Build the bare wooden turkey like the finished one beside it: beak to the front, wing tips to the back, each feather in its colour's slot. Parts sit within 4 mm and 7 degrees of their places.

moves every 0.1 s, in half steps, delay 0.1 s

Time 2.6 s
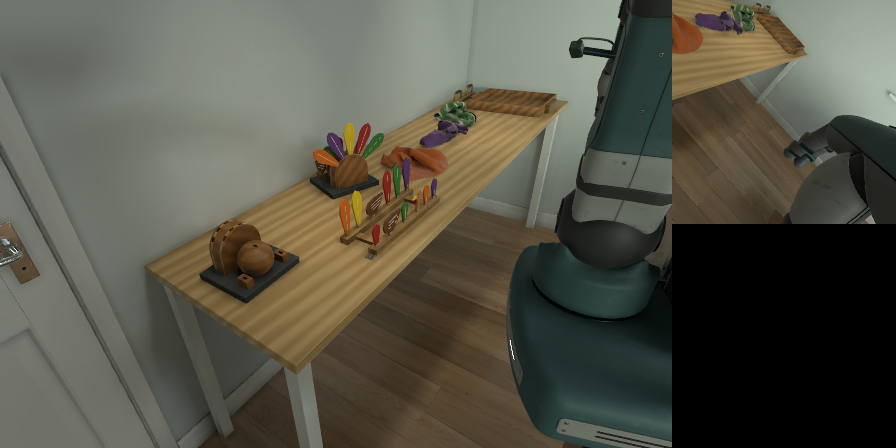C531 R628567444499600500551500586096t515488623i521606624m504606625e574488344

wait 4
Ri501500500
Ri502500500m501500500
Rm502500500
Rm502500500
hold
Ri501500500
hold
Rt500501500i500499500m500499500
R508500515499496497500t500511501i500485501m500488500
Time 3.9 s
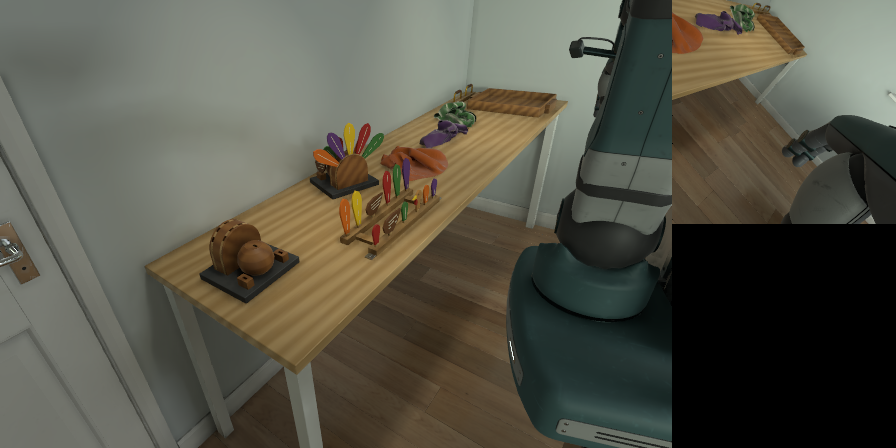C531 R628567444499600500551500586096t515488623i524605624m506606625e574488344

R522500540498492495500t500512501i500485501
R534502565499488493500t500515501i500487500m500488500
R541508579498486490500t500513500i500489500m500488500
R544518585498486490500t500512500i500488500m500488500
R547530593498486490500t500512500i500488500m500488500
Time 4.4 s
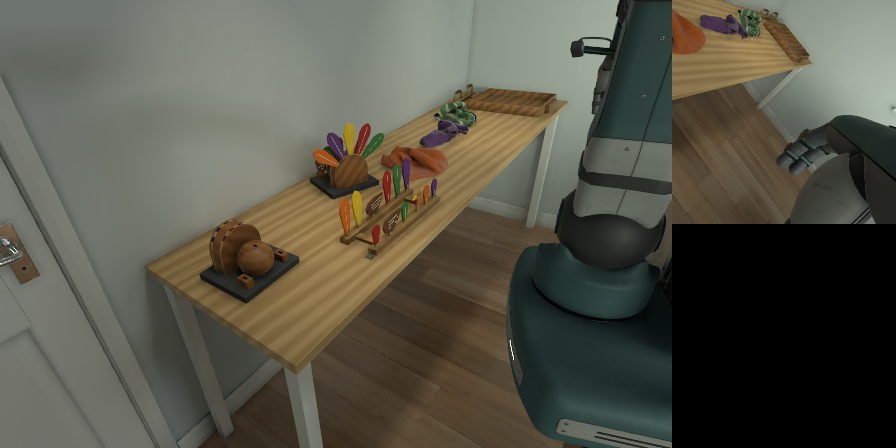C531 R636568458506600498543499590066t515506624i524585625m506589625e584487361

R549542597498486490500t500512500i500488500m500488500
R548552596501486489500t500510500i500488500m500488500
R545562592500488491500t500509500i500488500m500488500
R541570588500490491500t500509500i500495500m500489500
R539580583499490493500t500509500i500496500m500495500
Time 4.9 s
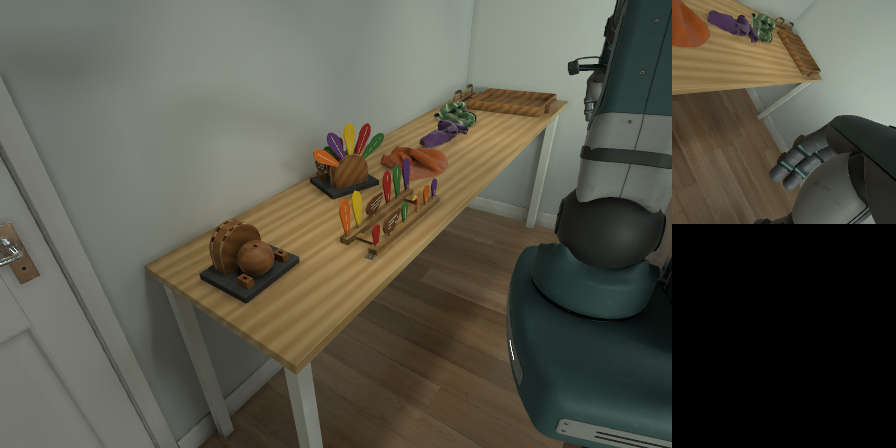C531 R649581483514599497532498595032t515522625i524567626m506570626e599494388

R535586576499492493500t500504500m500496500
R533592568501492494500t500500499i500499500m500499500
R529596562501492494500t500505499i500496499m500495499
R525596553501494494500t500501500i500499500m500499500
R519590546500494496500t500506499i500497499m500497499
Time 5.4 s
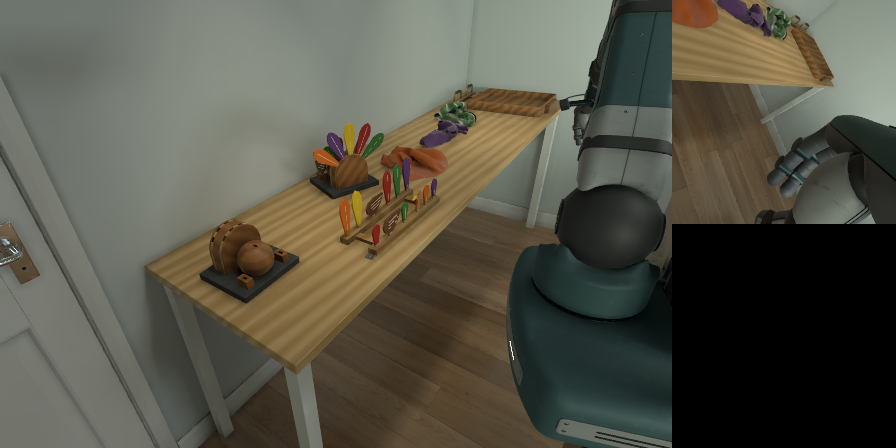C531 R658605502519598497524498597019t515529624i524563625m506564625e610509410

R516580535500496496500t500499500i500501500m500501500
R512570529501496498500
R507550517501498498500t500498501
hold
R500502500
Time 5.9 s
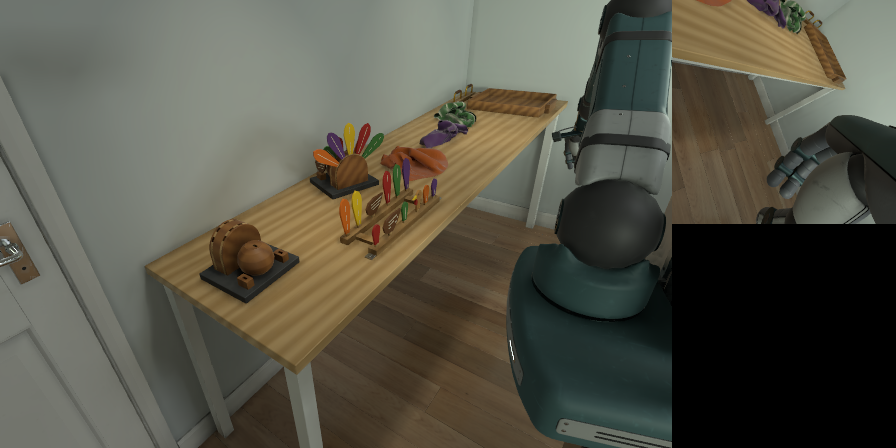C531 R662623510522598497521498598020t515529624i524564625m506564625e614520419

hold
hold
E490505
E466519
E432537
